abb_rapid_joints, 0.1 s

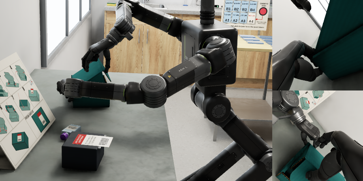R joints 116 20 -104 107 62 -67 83, 507 28 1012, 15 4 -99, 96 25 15, 74, tips 16 0 124, 24 89 125, 7 89 125, -10 40 66, -21 40 59. L joints 69 21 -58 49 127 -63 -80, 620 39 889, 7 -55 -83, -11 83 -55, 5, tips 15 -37 124, 24 -57 125, 7 -57 125, -10 -40 66, -21 -39 59. Torso joints 252. Base. Camera 676 1804 1490, -18 -94 -30, -98 18 4
T_ROB_R: MoveAbsJ [116.4,19.6,-103.8,107.1,61.8,-66.5,83.2], vmax, fine, tool0;
T_ROB_R: g_MoveTo 73.7;
T_ROB_R: Set_thumb [16.0,0.2,123.8];
T_ROB_R: Set_index [23.9,89.1,125.2];
T_ROB_R: Set_middle [6.6,88.8,125.0];
T_ROB_R: Set_ring [-10.1,40.3,66.2];
T_ROB_R: Set_little [-21.1,39.5,59.1];
T_ROB_L: MoveAbsJ [69.2,21.2,-58.4,48.6,126.6,-63.0,-80.0], vmax, fine, tool0;
T_ROB_L: g_MoveTo 4.5;
T_ROB_L: Set_thumb [14.9,-37.2,123.9];
T_ROB_L: Set_index [23.8,-56.6,125.3];
T_ROB_L: Set_middle [6.7,-56.8,125.2];
T_ROB_L: Set_ring [-9.7,-40.1,65.6];
T_ROB_L: Set_little [-21.2,-38.9,59.3];
Set_torso [252.3];
Set_base [0.0,0.0,0.0];

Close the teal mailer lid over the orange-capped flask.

T_ROB_R: MoveAbsJ [115.1,19.5,-105.1,108.7,58.0,-66.5,86.0], vmax, fine, tool0;
T_ROB_R: g_MoveTo 59.9;
T_ROB_R: Set_thumb [15.0,7.7,124.8];
T_ROB_R: Set_index [23.9,88.9,125.1];
T_ROB_R: Set_middle [6.6,89.0,125.0];
T_ROB_R: Set_ring [-10.2,40.1,66.6];
T_ROB_R: Set_little [-21.6,39.5,58.4];
T_ROB_L: MoveAbsJ [69.0,21.4,-58.1,49.2,126.8,-62.9,-80.1], vmax, fine, tool0;
T_ROB_L: g_MoveTo 4.6;
T_ROB_L: Set_thumb [14.9,-36.9,124.0];
T_ROB_L: Set_index [24.0,-56.7,125.3];
T_ROB_L: Set_middle [6.7,-57.0,125.3];
T_ROB_L: Set_ring [-9.7,-40.1,65.7];
T_ROB_L: Set_little [-21.3,-39.1,59.6];
Set_torso [250.8];
Set_base [0.1,0.0,0.0];
